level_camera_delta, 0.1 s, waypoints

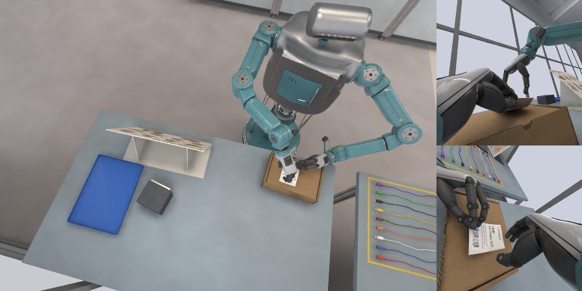R 329 1062 334, 0 100 0, 43 0 -90, 40, tips 15 19 124, 21 75 125, 4 75 125. L 409 1081 374, -92 39 -8, 28 77 57, 0, tips 15 -41 124, 23 -50 125, 4 -53 125. Base. Camera 2056, 3 92 40, 100 -3 0

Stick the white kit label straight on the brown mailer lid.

R500501499500500500501t500500500i500500500m500499500 L500500499500500500500t501484494i498511495m501505498 B500500500
